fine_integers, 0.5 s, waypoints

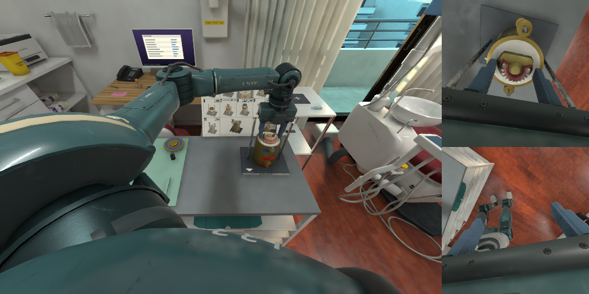R 373 -303 476, 0 0 -100, 0 -100 0, 110. L 545 219 154, 0 -1 -100, 65 -76 0, 61. Base. Head 42 45. Camera 90 55 535, 52 47 -71, 67 -74 0
37312,-30324,47584,31414,-19,11,11000,54508,21945,15361,29395,10922,-39,6058,0,0,0,7347,7849

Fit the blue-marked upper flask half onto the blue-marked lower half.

37289,-30312,47564,31413,-14,13,11000,54491,21990,20607,29386,10921,-33,6058,-10,10,0,7341,7848
